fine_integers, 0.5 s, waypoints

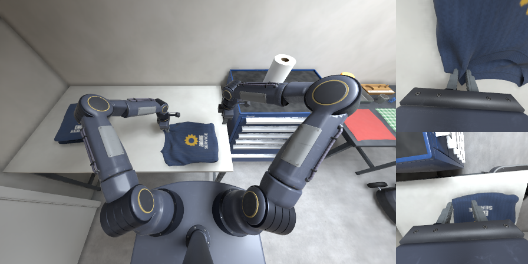R 519 -149 986, 10 0 -99, -99 0 -10, 46. L 546 207 835, 0 0 -100, -100 0 0, 18. Base. Head 0 57. Camera 43 0 1587, 54 0 -84, 0 -100 0
51935,-14906,98650,-21700,21659,-1150,4553,54641,20669,83473,22216,-22204,-72,1763,0,0,0,1,9992

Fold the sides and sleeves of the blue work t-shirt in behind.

51941,-14885,98658,-21702,21660,-1153,4553,54636,20668,83195,22221,-22207,-92,1063,1,7,1,-2,9988
